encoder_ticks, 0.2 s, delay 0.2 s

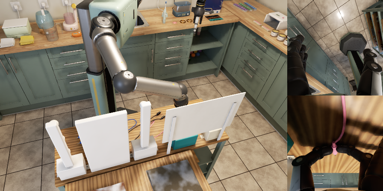R joints 72 53 -96 88 -53 -7 -12, 575 -291 5, 20 19 -96, -69 73 0, 6, tips 0 -14 130, 23 102 130, 0 10 132, -23 101 130. L joints -31 135 18 104 -59 31 -138, 501 418 276, 0 0 -100, 0 -100 0, 126, tips 0 76 145, 23 -74 147, 0 -74 147, -23 -74 147. Torso joints 830. Base. Camera 572 -1123 994, -21 69 -70, 95 30 1
2868,2650,952,3054,1443,1963,1916,6,0,-14,130,23,102,130,0,10,132,-23,101,130,1695,3579,2252,3234,1375,2396,481,126,0,76,145,23,-74,147,0,-74,147,-23,-74,147,830,0,0,2048

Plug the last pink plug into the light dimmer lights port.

2874,2667,965,3084,1431,1960,1950,0,0,-10,126,23,100,132,0,2,127,-23,100,131,1696,3579,2252,3234,1375,2396,481,126,0,76,145,23,-74,147,0,-74,147,-23,-74,147,830,0,0,2048
